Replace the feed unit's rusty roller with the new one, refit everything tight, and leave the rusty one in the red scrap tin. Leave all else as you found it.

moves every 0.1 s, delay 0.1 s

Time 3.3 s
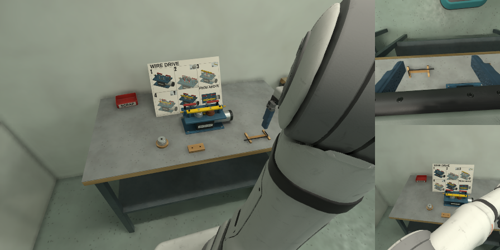C544 R575600356500600500403500475110e531518276

hold
B500500503
B500500510
B500500522
B500500537
R499500500 B500500551
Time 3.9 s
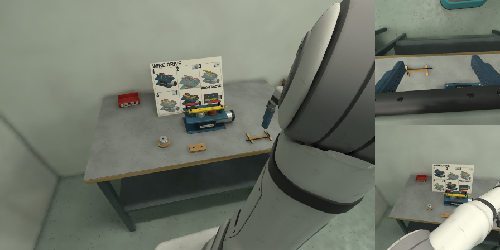C544 R575600356500600500403500475110e531518276

B500500563
R499500501 B500500576
B501501588
R499500500 B501501598
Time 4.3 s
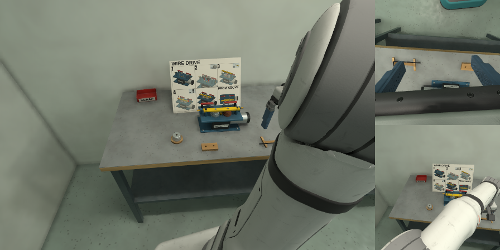C544 R575600356500600500403500475110e531518277

B501500607
R500500500 B500500615
B501502616
R498500502500499500500 B500502618
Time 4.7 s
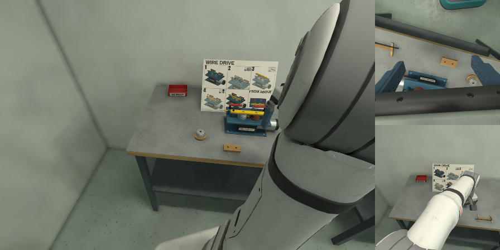C544 R574600356500600500403500475110e531518276

R499500501 B498499618
B499502615
B501505607
B498500597
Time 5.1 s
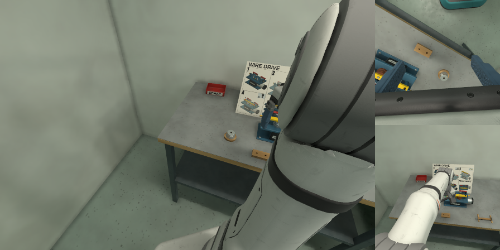C544 R575600356500600499403500474110e534518275

B499502588
R501500499 B500506575
R494500503 B499503565
B499503557
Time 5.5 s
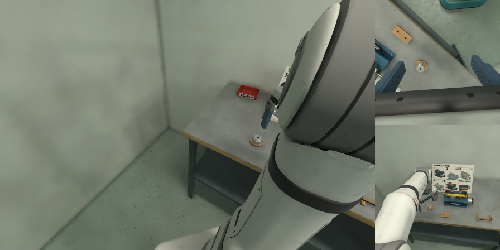C544 R575600356500600499403500474110e532518276

B501506543
B500505530
R502500499500501500500 B500504520
R504500498 B503505515
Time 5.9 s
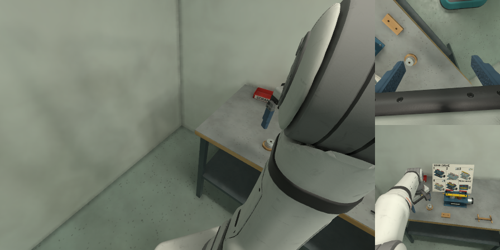C544 R575600356500600500403499474110e531518276

B510505517
B518505521
B527504524
B534504527
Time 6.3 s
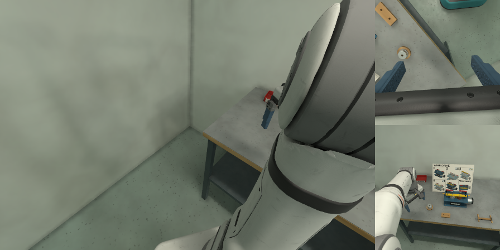C544 R575600356500600500403500475110e531518277

B540503531
B544503539
B549503547
B552503553
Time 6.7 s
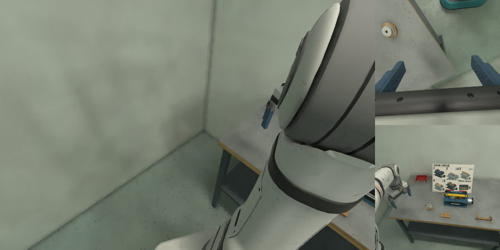C544 R575600356500600500403500475110e531518277

B553503557
B554504559
B554504558
B552504556
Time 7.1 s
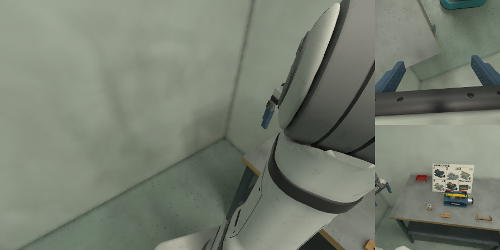C544 R575600356500600500403500475110e532518276

B549505554
B544505548
B538505540
B532506531
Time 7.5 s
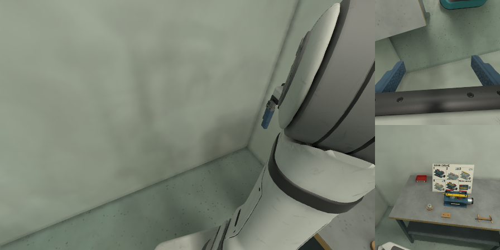C544 R575601356500600499403500475110e532518276

B525507519
B517507509
B510508502
R501499498
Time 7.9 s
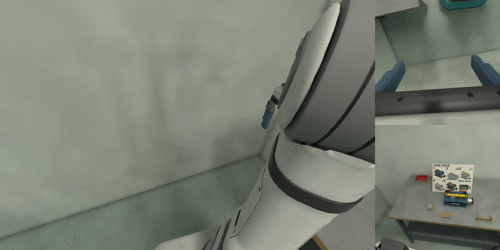C544 R575601356500600499403500475110e531518276

B499508493
R501500499 B498508487
B498508481
B499508473
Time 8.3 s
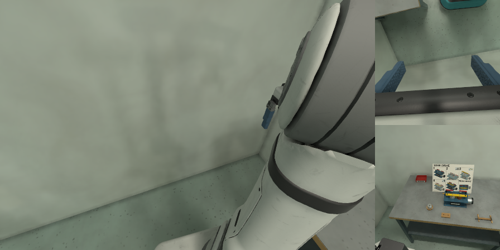C544 R575601356500600500403500475110e531518276

B499508465
B499508456
B499508449
R501500500 B499508439
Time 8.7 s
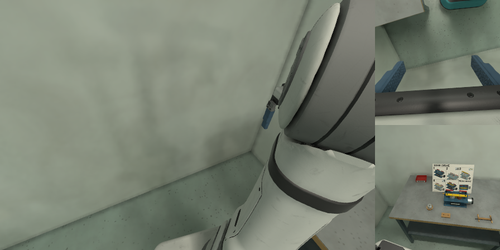C544 R575600356500600500403500475110e532518276

B499508431
B499507423
R500500499 B499507416
B500507407
